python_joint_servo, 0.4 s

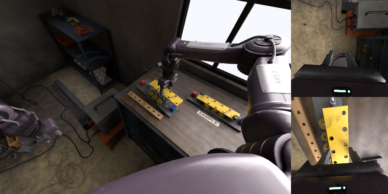R joints 96 45 -112 81 -73 7 -77, 543 -299 106, -1 0 -100, 38 -92 -1, 60. L joints 102 68 -117 113 -69 -12 -23, 450 324 110, 17 7 -98, 38 -92 0, 42. Torso joints 835. Base. Camera 129 -25 659, 58 -20 -79, -32 -95 0
right.servo_j([1.679, 0.792, -1.961, 1.411, -1.272, 0.126, -1.338])
right.gripper.move(0.060)
left.servo_j([1.782, 1.178, -2.050, 1.981, -1.203, -0.212, -0.409])
left.gripper.move(0.042)
torso.move(0.835)
base.move(0.000, 0.000, 0.000)

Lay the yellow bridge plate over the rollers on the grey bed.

right.servo_j([1.674, 0.622, -1.964, 1.361, -1.256, 0.146, -1.207])
right.gripper.move(0.050)
left.servo_j([1.783, 1.181, -2.050, 1.985, -1.204, -0.214, -0.408])
